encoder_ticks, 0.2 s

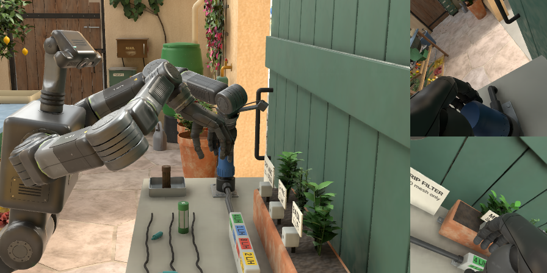R joints 125 46 -83 117 -104 97 -103, 484 -176 206, 8 -1 -100, 98 -17 8, 39, tips 15 20 125, 21 74 126, 4 74 125, -12 75 122, -27 77 109. L joints 127 4 -118 65 106 -113 146, 558 111 121, 1 0 -100, 13 -99 0, 53, tips 15 -13 124, 21 -81 126, 4 -80 125, -13 -80 121, -27 -82 109. Torso joints 184. Base. Camera 369 -1432 548, 8 97 -23, 100 -8 0
3471,2576,1104,3383,870,3154,882,39,15,20,125,21,74,126,4,74,125,-12,75,122,-27,77,109,3494,2098,710,2788,3250,765,3707,53,15,-13,124,21,-81,126,4,-80,125,-13,-80,121,-27,-82,109,184,0,0,2048

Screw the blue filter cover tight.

3473,2576,1105,3384,872,3156,881,40,15,20,125,21,74,126,4,74,125,-12,75,122,-27,77,109,3498,2033,602,2651,3418,733,3820,44,15,-17,124,21,-76,126,4,-75,125,-13,-75,121,-27,-76,109,183,0,0,2048
